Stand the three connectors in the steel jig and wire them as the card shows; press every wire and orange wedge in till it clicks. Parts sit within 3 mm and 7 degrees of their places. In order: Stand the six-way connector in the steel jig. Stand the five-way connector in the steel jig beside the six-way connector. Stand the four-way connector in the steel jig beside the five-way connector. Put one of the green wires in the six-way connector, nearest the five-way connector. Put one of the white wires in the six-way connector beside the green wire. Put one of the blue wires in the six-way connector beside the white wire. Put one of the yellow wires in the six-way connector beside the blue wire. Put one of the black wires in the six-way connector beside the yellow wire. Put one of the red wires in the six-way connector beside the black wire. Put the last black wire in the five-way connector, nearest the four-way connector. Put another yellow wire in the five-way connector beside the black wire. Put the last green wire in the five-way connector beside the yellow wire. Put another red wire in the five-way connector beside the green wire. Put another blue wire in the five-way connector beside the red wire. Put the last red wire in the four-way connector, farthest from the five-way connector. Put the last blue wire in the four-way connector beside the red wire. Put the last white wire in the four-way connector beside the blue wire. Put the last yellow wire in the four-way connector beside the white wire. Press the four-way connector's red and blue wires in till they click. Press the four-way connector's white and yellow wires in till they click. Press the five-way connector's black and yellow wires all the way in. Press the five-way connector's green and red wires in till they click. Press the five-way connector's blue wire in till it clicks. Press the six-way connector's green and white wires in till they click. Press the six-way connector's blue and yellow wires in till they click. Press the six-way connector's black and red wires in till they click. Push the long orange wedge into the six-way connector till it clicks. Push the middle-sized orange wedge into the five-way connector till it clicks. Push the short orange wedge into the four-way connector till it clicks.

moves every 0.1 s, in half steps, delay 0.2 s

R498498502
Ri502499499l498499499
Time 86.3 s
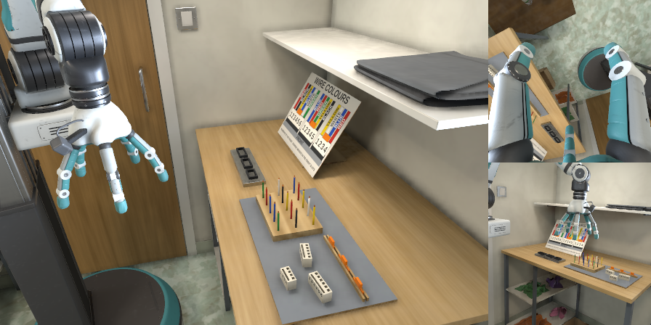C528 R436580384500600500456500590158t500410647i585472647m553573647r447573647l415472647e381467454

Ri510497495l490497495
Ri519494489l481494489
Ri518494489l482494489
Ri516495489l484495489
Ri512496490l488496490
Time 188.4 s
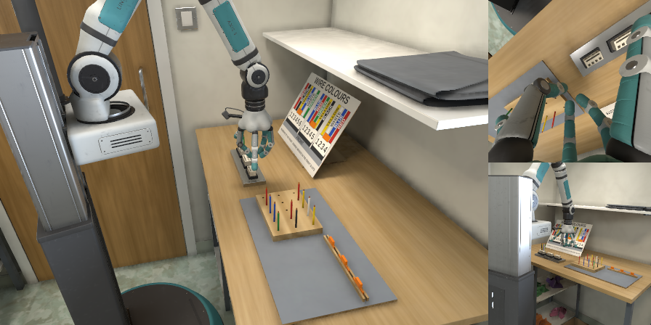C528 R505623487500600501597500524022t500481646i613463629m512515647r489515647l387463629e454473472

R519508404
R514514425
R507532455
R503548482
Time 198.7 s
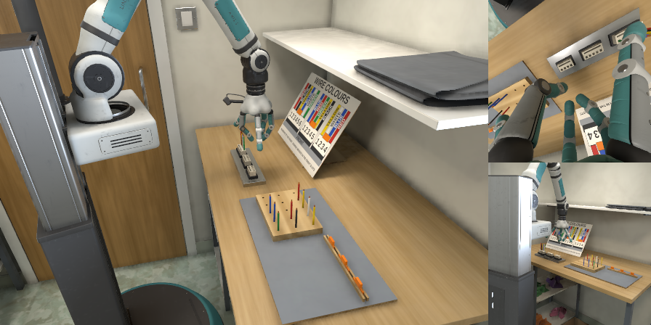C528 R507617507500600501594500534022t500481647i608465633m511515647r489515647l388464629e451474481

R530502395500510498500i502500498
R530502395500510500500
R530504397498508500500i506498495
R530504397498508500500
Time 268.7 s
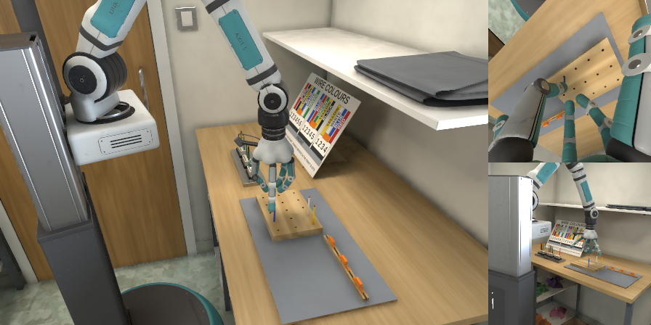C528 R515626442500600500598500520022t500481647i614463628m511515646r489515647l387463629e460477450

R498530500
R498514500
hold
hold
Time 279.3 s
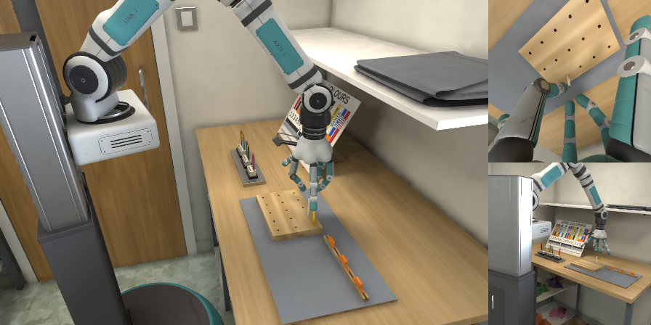C528 R540628445499600500598501520022t500481647i613463630m512515646r489516647l388464631e473489452

R496514500
hold
R498498500
hold
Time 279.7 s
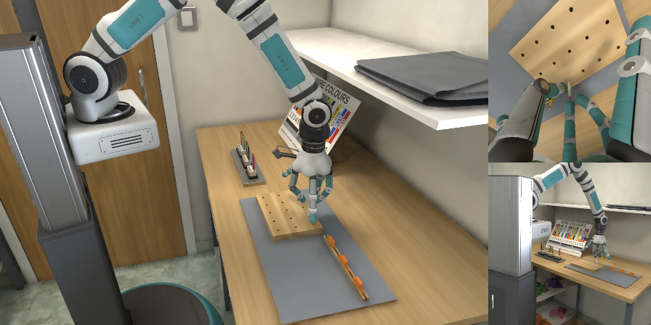C528 R540635445500600500598500520022t500481647i613463630m512515646r489516647l387463629e477493451

hold
Rl501500500
hold
hold
Rl497499497
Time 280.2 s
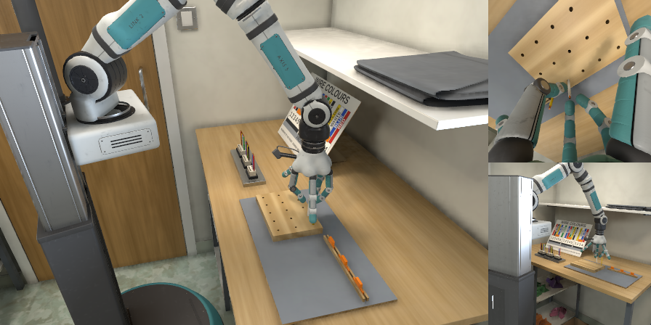C528 R540635445500600500598500520022t500481647i613463630m512515646r489516647l388464630e477493451

Rl496499496
R498498502l496499496
Rl496499496
hold
Rl496499496
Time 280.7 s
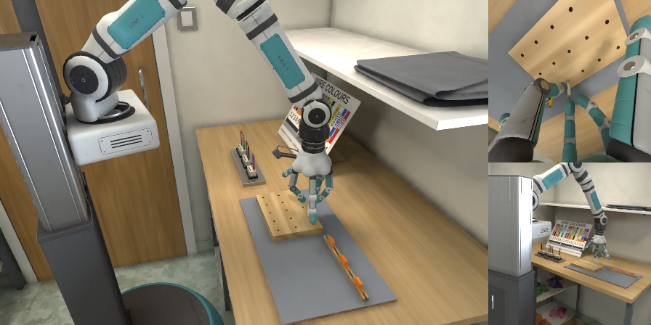C528 R540635445500600500598500520022t500481647i613463630m512515646r489516647l390464632e477493451

hold
Rt500502500m499499500r501498500l498499498
R496502500t500505500m497497500r503496500
R496504498t500505500
Rt500505500m497496500r503496500
Rt500505500m497496500r503495500
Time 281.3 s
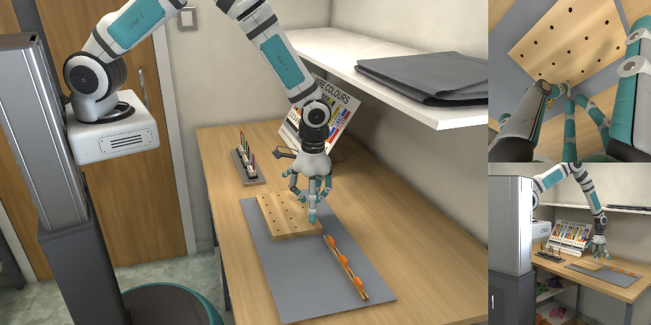C528 R540636445500600500598500520017t500484647i613463630m510514646r490514647l389464631e477493452

Rt500505500m497496500
Rt500505500m497496500r503495500
Rt500505500m497496500r504495500
R498496500t500505500m496496500r505494502
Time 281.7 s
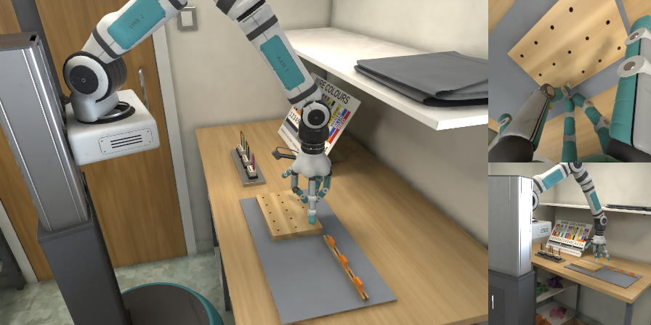C528 R540636445500600500598500520007t500490647i613463630m507510647r493509647l389464631e477493451

R498484500t500501499m496495501r504496501
R496468502t500504497m497497497r504495495
R493446509t500507495i497501502m496494495r506492491l501500501
R483434519500498500500t500511493i494502506m495494493r506492490l505502504
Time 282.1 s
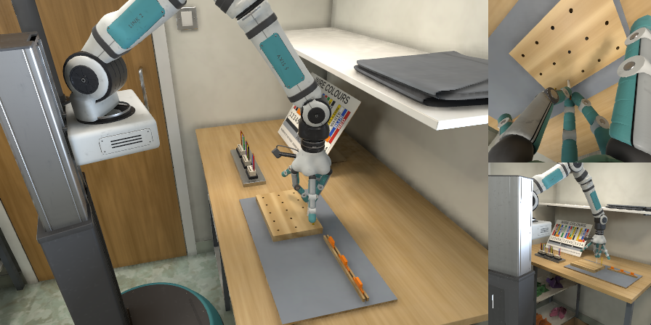C528 R540634445500600500598500520002t500491648i613463630m506508649r494507651l389464631e476493452

R463450543500494500500l507502506
R447474564500490500500t500509495i494502505r506493494l507502506
R436488579500488500500i494502505l506502505
R432490584500486500500i494502505
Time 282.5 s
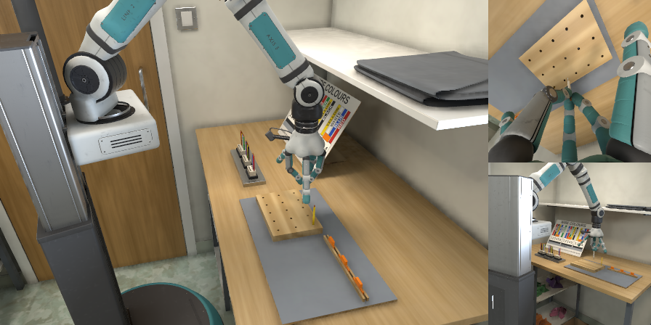C528 R535623452500600500597500523001t500493646i607465634m506508647r495506647l394465635e469484454

R428490584500486500500i494502504l503501502
R428490584502486500500
R430492584502484502500
R432492584502484502500i496501503m496493495l502501501
